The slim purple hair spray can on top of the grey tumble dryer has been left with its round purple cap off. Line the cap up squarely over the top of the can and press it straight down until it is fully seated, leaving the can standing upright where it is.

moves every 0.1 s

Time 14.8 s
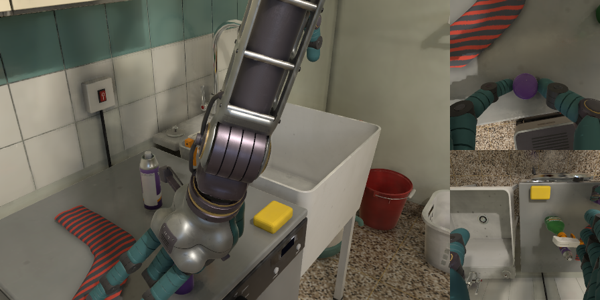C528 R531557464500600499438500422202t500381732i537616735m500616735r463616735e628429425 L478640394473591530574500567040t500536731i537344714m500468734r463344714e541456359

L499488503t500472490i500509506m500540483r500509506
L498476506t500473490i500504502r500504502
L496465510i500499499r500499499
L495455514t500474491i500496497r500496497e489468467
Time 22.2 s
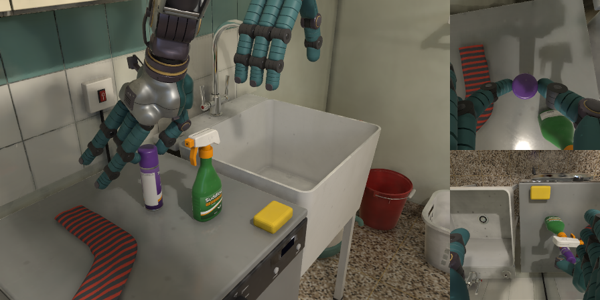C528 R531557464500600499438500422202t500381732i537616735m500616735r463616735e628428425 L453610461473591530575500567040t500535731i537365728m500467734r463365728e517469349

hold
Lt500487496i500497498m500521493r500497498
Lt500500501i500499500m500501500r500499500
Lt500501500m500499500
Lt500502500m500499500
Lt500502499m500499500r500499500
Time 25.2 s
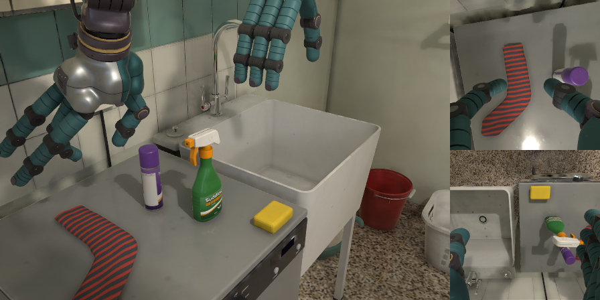C528 R531557464500600499438500422202t500381732i537616735m500616735r463616735e628428425 L433593437473591531575500567068t500550732i537336707m500454734r463336707e507458326

hold
L501498498
hold
hold
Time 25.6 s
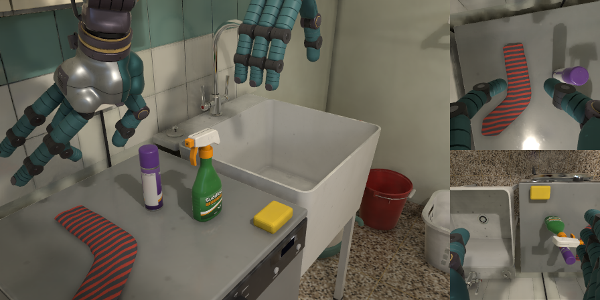C528 R531557464500600500438500422202t500381732i537616735m500616735r463616735e628428425 L433593436473591530575500567068t500550732i537336707m500454734r463336707e507457326

hold
hold
hold
hold
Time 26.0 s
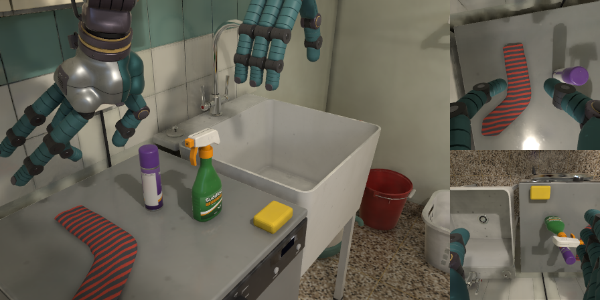C528 R531557464500600499438500422202t500381732i537616735m500616735r463616735e628428425 L433593437473591530575500567068t500550732i537336707m500454734r463336707e507457326

done
